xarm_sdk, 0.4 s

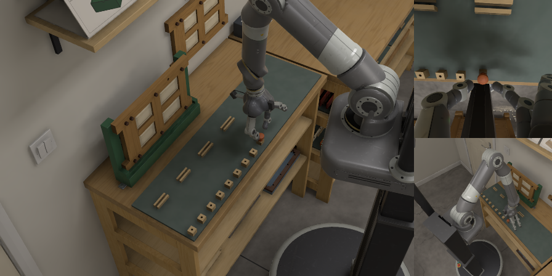R 401 -141 79, -14 4 -99, -28 -96 0, 39, tips 0 -33 176, 30 121 160, 0 30 178, -30 124 157. Base. Camera 113 1133 1505, 24 -62 -75, -95 -31 -5
arm.set_servo_cartesian([400.6, -140.9, 79.3, -180.0, 8.1, -16.0])
arm.set_gripper_position(220)
arm.move_thumb(0.0, -32.5, 175.6)
arm.move_index(30.3, 121.3, 160.1)
arm.move_middle(0.0, 30.2, 177.5)
arm.move_ring(-30.3, 124.2, 156.8)
base.move(0.0, 0.0, 0.0)

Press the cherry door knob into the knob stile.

arm.set_servo_cartesian([401.6, -140.5, 77.2, -179.8, 8.2, -15.8])
arm.set_gripper_position(221)
arm.move_thumb(0.0, -32.7, 175.4)
arm.move_index(30.3, 125.6, 155.8)
arm.move_middle(0.0, 30.3, 177.5)
arm.move_ring(-30.3, 124.2, 156.7)
base.move(0.1, 0.0, 0.0)
